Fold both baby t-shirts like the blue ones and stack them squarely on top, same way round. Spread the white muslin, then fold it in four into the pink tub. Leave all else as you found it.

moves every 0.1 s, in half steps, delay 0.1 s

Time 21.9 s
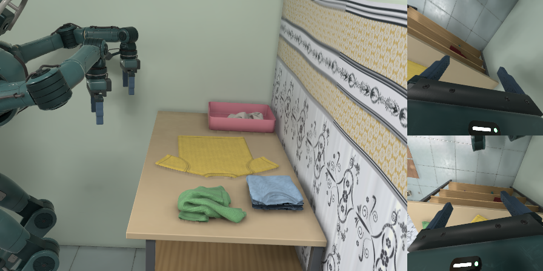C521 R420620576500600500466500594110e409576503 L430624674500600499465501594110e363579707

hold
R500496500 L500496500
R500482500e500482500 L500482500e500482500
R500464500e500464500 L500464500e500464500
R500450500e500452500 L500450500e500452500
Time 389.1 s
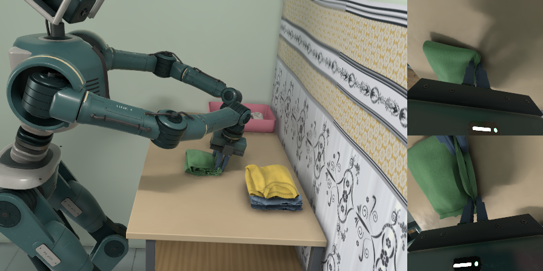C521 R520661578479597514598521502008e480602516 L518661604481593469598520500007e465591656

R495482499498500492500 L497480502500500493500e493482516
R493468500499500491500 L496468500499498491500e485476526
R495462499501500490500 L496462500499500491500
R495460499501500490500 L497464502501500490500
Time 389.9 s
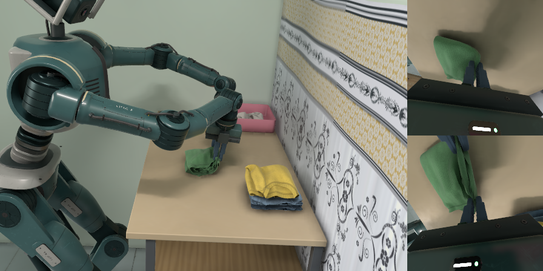C521 R518651578490599514599510501007e482600508 L517651605490595469599510501007e462585663

hold
hold
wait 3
R493488500501500495500 L493490500500500496500
R487476498501500490500 L487478498501500490500
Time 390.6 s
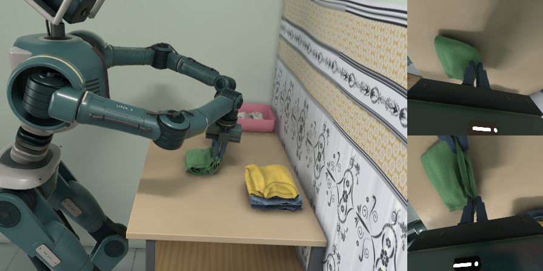C521 R518651578489598514599511501007e482600509 L517651605490595469599510501007e462585663

R484470496499500487500 L486470499502500487500
R485470495500500488500 L486468499500500488500
R488470496500500488500 L487468498500500488500
R491466496500502488500 L490466495500500488500
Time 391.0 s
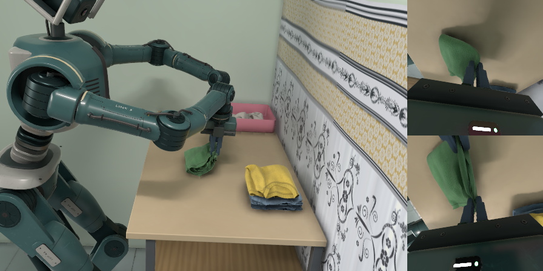C521 R515646577497599514600502502007e483599504 L515646604498595469600503501007e458582667

R494464494500500488500 L492464495500500488500
R496462493500500488500 L494464494500500488500
R498460489500500488500 L499460491501500486500
R499456487499500487500e503490489 L502456487501500486500e493476507
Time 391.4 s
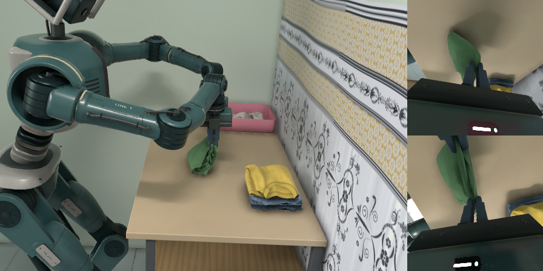C521 R514638576506599514600494501007e484596500 L513639603506595469600494501006e455579671

R503452482499500487500e503482477 L501452483501500486500e499474503
R503452477501500486500 L501450478501500486500e501476497
R506448471501500486500 L502448473499500487500e502480496
R503450467499500487500 L505450469499500487500e506478491
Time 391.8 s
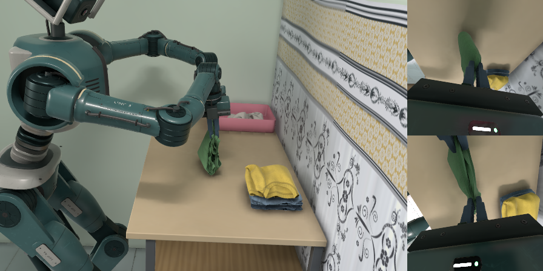C521 R514629573516598514599484501007e484592495 L513629600516594470599483501006e454575671

R505450466501500486500 L505452466501500486500
R504458465501500486500 L504458465501500486500
R507460461499500487500 L507460461501500486500
R510464459499500487500 L510464459501500486500
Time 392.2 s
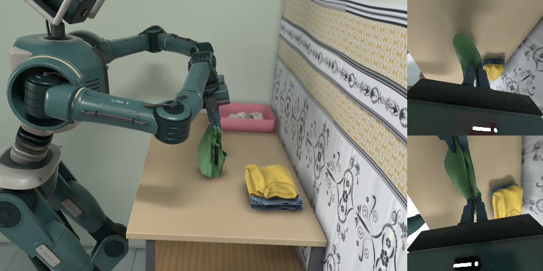C521 R515619566526595515596473501007e484587488 L514619593525592470596474501006e455570669

R515466456499498487500 L514466454501500486500
R519466451500498488500 L517466452500498488500
R523468446500498488500 L521468447500498488500
R526472442501500486500 L524472443499498487500
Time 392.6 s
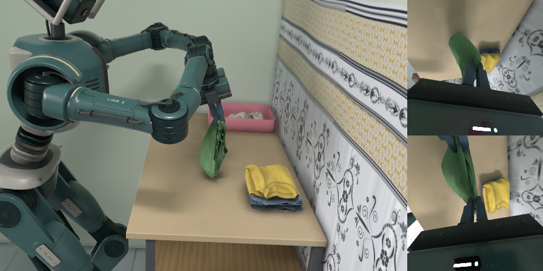C521 R518611556535593515593464502007e482584480 L517611583534589470594465501006e460567664

R529474440501500486500 L526474439501500486500
R529476440500500488500 L526476442501500486500e526476454
R518486461500498493500 L518486463e516484469
L506496487
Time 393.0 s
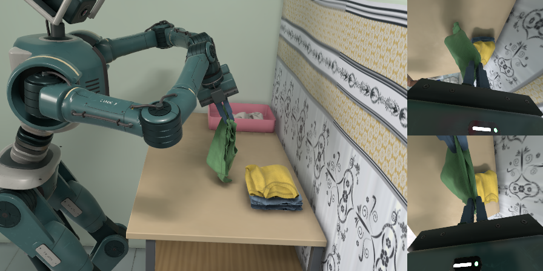C521 R523606544543589515590456502007e479582469 L522606571543585470590456502006e466563655

R500500500499500498500
hold
R500500500
hold
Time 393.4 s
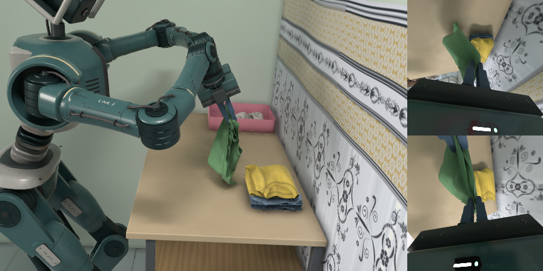C521 R524605542545588515589454503007e478582467 L523605569544585470589455502006e466562653

hold
hold
hold
hold
